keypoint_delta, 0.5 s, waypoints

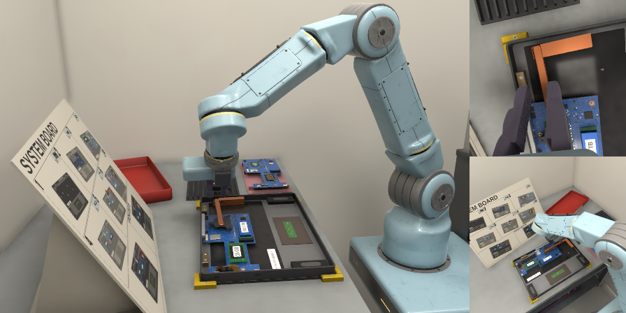R -35 339 850, -5 90 43, 99 0 10, 18. Camera 1257, 0 29 96, 100 2 0

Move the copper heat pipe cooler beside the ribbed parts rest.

R498529500500500500500500500
